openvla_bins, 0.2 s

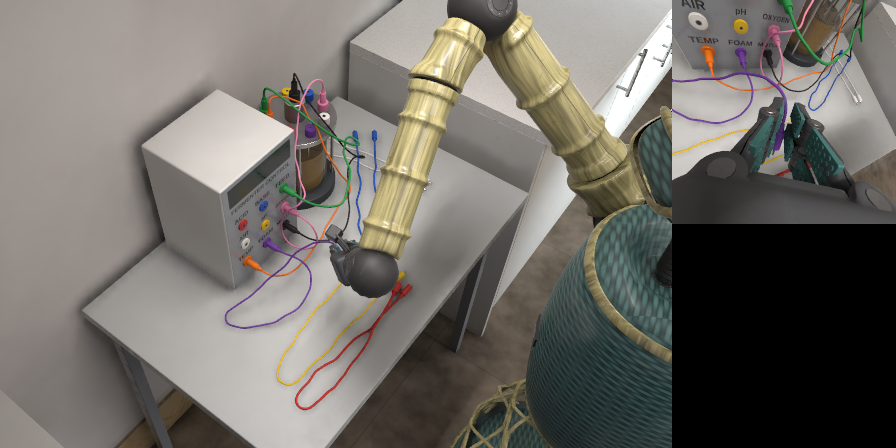R 15 62 1411, -20 -8 98, 91 -38 15, 12. Base. Camera 1283, 2 -65 -76

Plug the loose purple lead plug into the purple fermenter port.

133 85 135 153 117 131 0 128 128 128
